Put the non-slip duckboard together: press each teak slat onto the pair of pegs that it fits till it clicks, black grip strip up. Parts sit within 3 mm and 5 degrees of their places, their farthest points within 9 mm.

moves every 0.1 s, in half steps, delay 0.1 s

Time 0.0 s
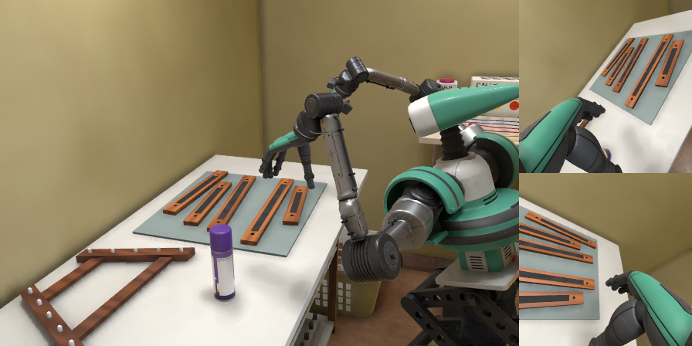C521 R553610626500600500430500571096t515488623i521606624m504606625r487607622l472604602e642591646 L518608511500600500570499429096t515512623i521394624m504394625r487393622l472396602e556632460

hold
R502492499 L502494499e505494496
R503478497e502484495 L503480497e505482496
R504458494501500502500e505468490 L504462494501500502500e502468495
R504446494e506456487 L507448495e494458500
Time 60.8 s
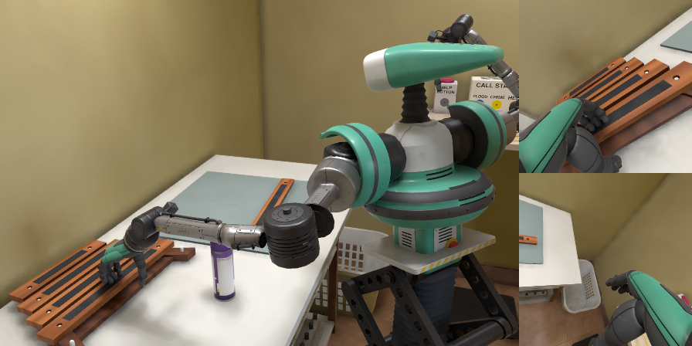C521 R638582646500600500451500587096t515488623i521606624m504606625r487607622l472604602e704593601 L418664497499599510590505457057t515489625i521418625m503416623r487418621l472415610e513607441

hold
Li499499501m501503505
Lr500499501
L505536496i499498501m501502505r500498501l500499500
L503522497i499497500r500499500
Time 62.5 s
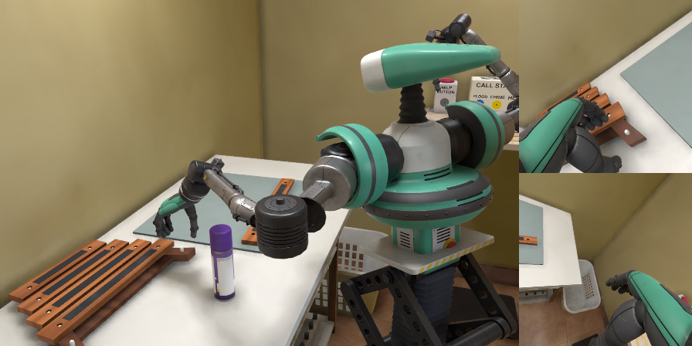C521 R637581646500600500451500587096t515488623i521606624m504606625r487607622l472604602e704593601 L448651534503600508592500462057t515489625i520417625m505417626r487416622l472414609e509603443

L575500597e435496551
L577502596499498498500e428498560
L575500597500498500500
L575500597500496500500
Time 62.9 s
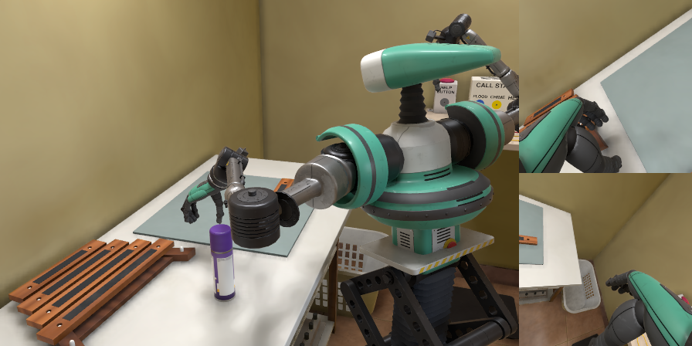C521 R637581646500600500451500587096t515488623i521606624m504606625r487607622l472604602e704593601 L463651553503600509593501463057t515489625i520417625m505417626r487416622l472414609e497603452

L575500597
L577502596500496500500
L575502597500496500500
L575502597502496499500
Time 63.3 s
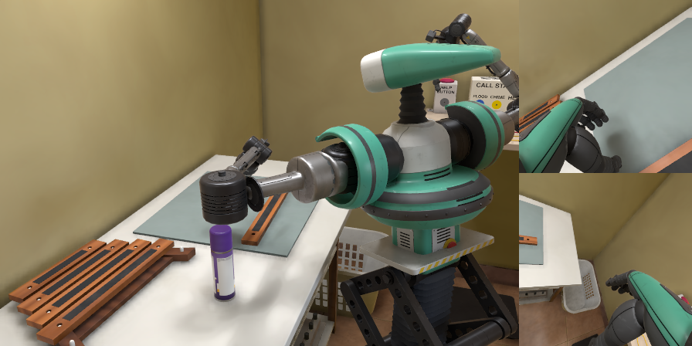C521 R637581646500600500451500587096t515488623i521606624m504606625r487607622l472604602e703593601 L478651573502600509594501466057t515489625i520417625m505417626r487416622l472414609e481601472

L575502597e465488642
L577504596500496500500e478486648
L577506596e493490649
L576514594500496500500e509500645
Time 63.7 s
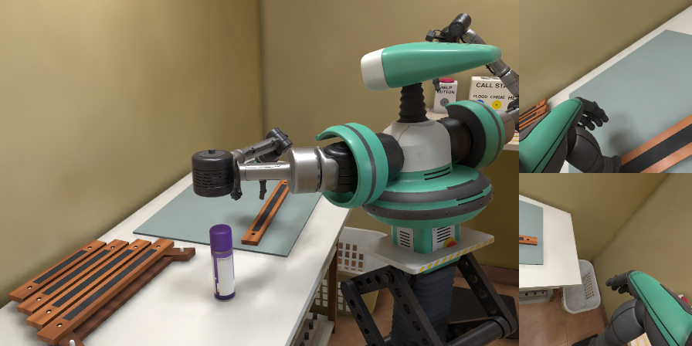C521 R637581646500600500451500587096t515488623i521606624m504606625r487607622l472604602e704593601 L493652592501600509595502469057t515489625i520417625m505417626r487416622l472414609e473598501

L569520588e520506629
L559530577e525510606
L542536553
L522532526502498499500
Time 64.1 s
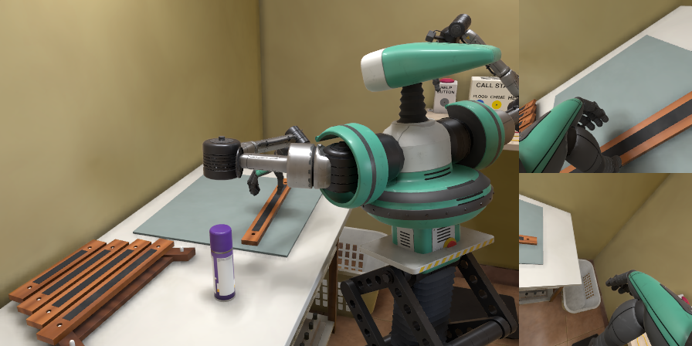C521 R637582647500600500451500587096t515488623i521606624m504606625r487607622l472604602e704593601 L506657609501600509595502470057t515489625i520417625m505417626r487416622l472414609e476599527

L506524506
hold
hold
hold
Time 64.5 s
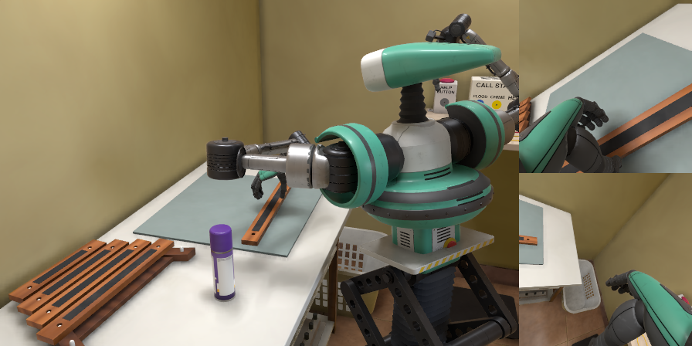C521 R637581646500600500451500587096t515488623i521606624m504606625r487607622l472604602e704593601 L507661611501600510596502471057t515489625i520417625m505417626r487416622l472414609e478602532

hold
L499512498
L499524496
L499538496
L499542498500502500500t500498500i501503501m499503500r500503500l500502500
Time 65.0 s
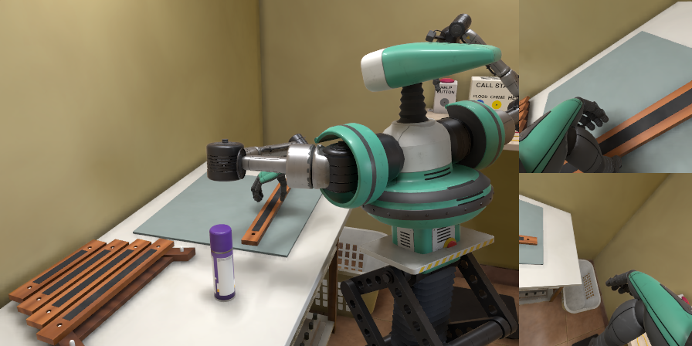C521 R637582646500600500451500587096t515488623i521606624m504606625r487607622l472604602e704593601 L507663611501599510596502471057t515489625i520417625m505417626r487416622l472414609e478603532

L499538498t500495500i501505501m499505500r500505500l500504500
L499524498i500505500m500506499r500505500
L500510500t500496500i500505500m500506500r500505500l500504500
Lt500496500i500506500m500506500r500505500l500504500
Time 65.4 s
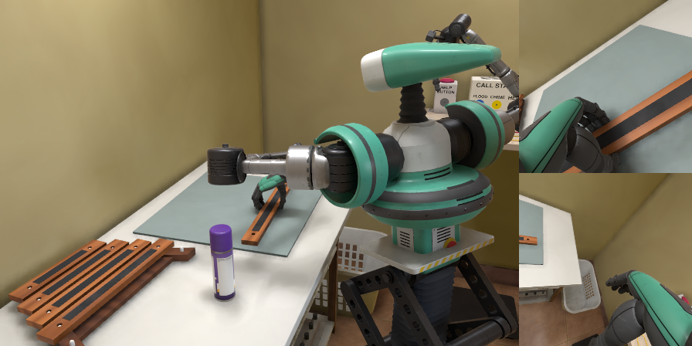C521 R637582646500600500451500587096t515488623i521606624m504606625r487607622l472604602e704593601 L507670610501600510595502470048t515485625i521422626m504422625r487421622l472418610e478606532

Lt500496500m500501500r500505500
Lt500499500i500501500m500501500r500506500l500505500
Lt501492499i500503499m500502499l500507500
Lt501485498i499506499m500504499r500502500
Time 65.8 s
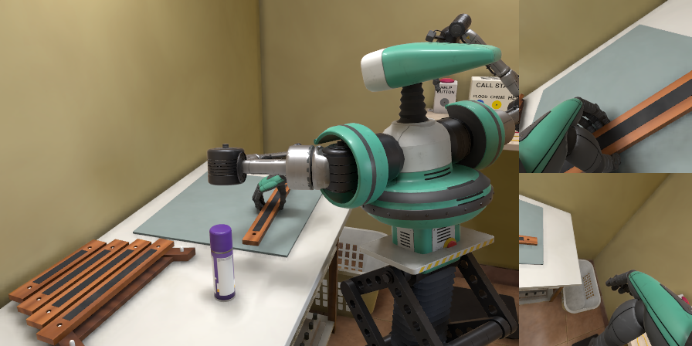C521 R637582646500600500451500587096t515488623i521606624m504606625r487607622l472604602e704593601 L507670610501599510595502470046t515486625i521424626m504424626r487425622l472422610e478606532

Lt501480496i499508498m500505498r500502499
Lt501482497r500503499
Lt501481497i500510499m500506499l500502500
L500492500i500510499r501503499
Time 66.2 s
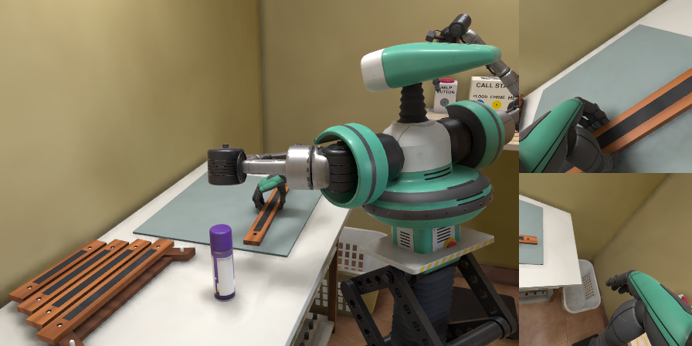C521 R637582646500600500451500587096t515488623i521606624m504606625r487607622l472604602e704593601 L507670610501600510595502470044t515483624i520425625m504425625r487425622l472428610e478606532

L500476500
L493454492i500510498e494474489
L483430476501500502500
L466424453
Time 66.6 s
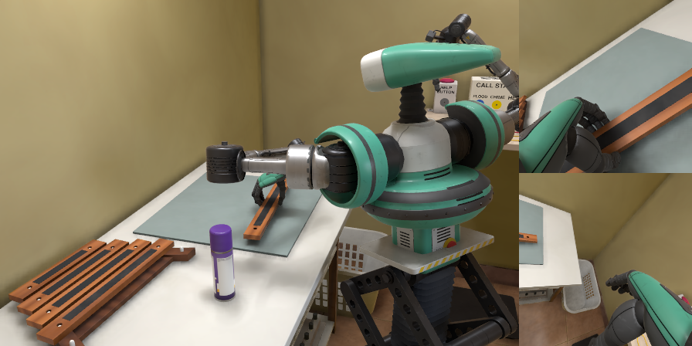C521 R637582647500600500451500587096t515488623i521606624m504606625r487607622l472604602e704593601 L506665609501599510595502470044t516484625i521425626m504425625r488426621l472429610e478604531

L449434429501504502500t499481496r500502500
L436454410501504502500
L432468403501504502500
L432482403501504502500
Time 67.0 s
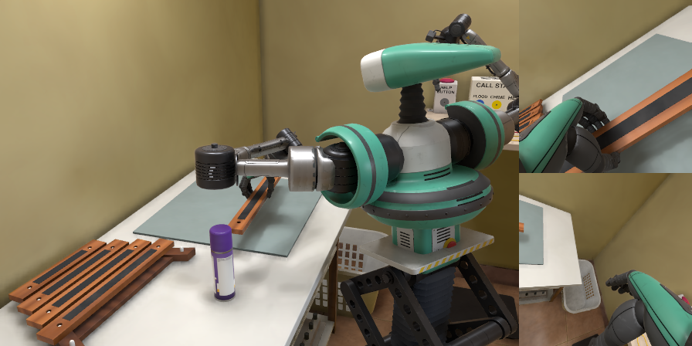C521 R637581646500600500451500587096t515488623i521606624m504606625r487607622l472604602e704593601 L496653595500599511595504468044t515484624i521425626m504425626r488425622l472429610e473599513

L432490403499504504500
L432494403499504504500
L429496402501504504500
L429498402
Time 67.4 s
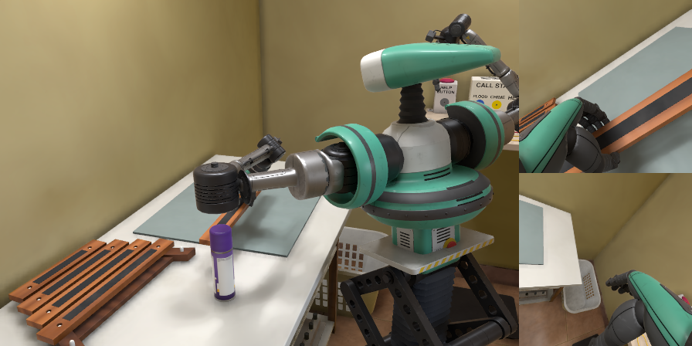C521 R637582646500600500451500587096t515488623i521606624m504606625r487607622l472604602e704593601 L482651576498599511594506465044t515484624i521425626m504425626r488425622l472429610e477600484

L428498400501502502500e580510367
L429496402499504504500e589516386
L429496402
L430498400501502504500
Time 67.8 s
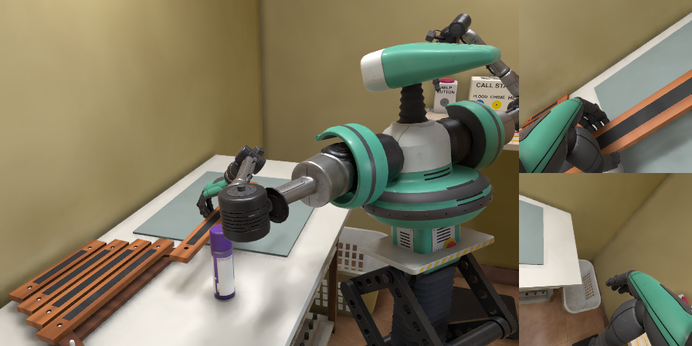C521 R637581646500600500451500587096t515488623i521606624m504606625r487607622l472604602e704593601 L468651556497599512592507463044t515484624i521425626m504425626r488425622l472429610e492602457

L430500400501502504500
L429498402501504504500e585500446
L429496402501504504500e575504461
L429498402501504504500e565498468
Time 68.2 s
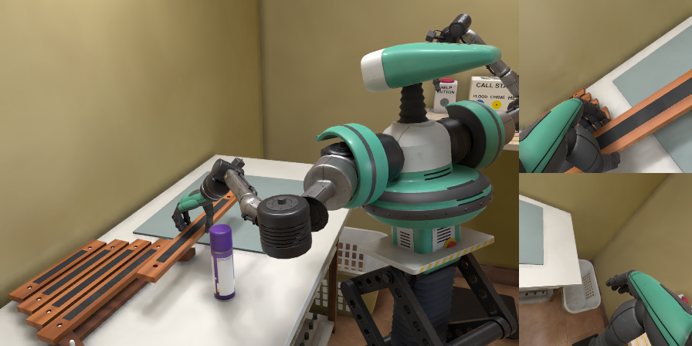C521 R637582646500600500451500587096t515488623i521606624m504606625r487607622l472604602e704593601 L453651536495599513591509461044t515484624i521425626m504425626r488425622l472429610e511602442

L429498402e550494478
L429500402499504503500e537496485
L431502401501504504500e530500489
L431506401501504504500e521500493
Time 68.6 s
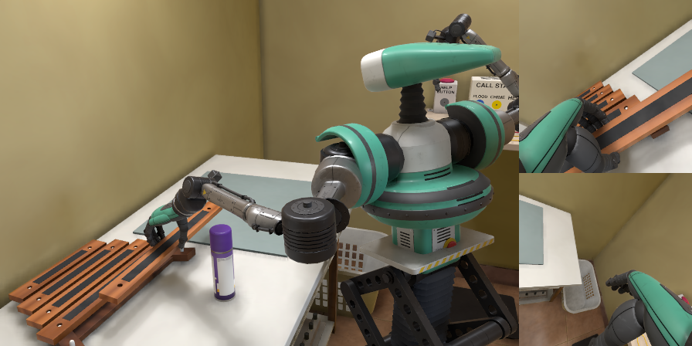C521 R637582646500600500451500587096t515488623i521606624m504606625r487607622l472604602e704593601 L439651516494599513590511458044t515484624i521425625m504425626r488425622l472429610e521602437

L431510401499504504500e509504497
L436520410e498512501
L447530428499502503500e494518502
L464534451501502502500
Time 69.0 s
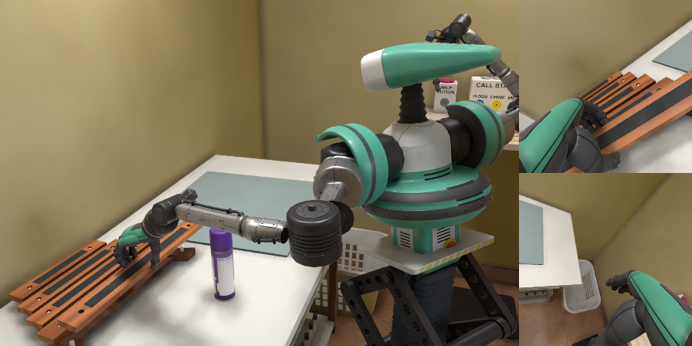C521 R637581646500600500451500587096t515488623i521606624m504606625r487607622l472604602e704593601 L426655497493599514589513456044t514484624i521425625m504425626r488425622l472429610e524603436

L483532476
L497522492
hold
hold
